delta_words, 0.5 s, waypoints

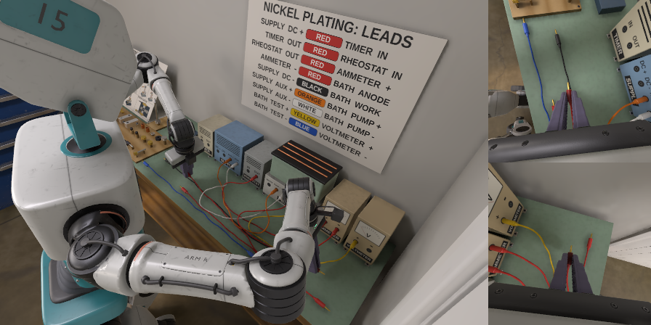R 251 714 436, 31 93 -22, -58 0 -82, 11. L -165 724 816, -4 95 32, 75 -18 63, 11. Base. Camera 778, 5 63 78, 100 -7 0

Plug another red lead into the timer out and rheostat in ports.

R left 47 up 109 away 112 ccw 27 close 11 L right 18 up 41 away 48 cw 28 tipleft 4 close 11 B500500500
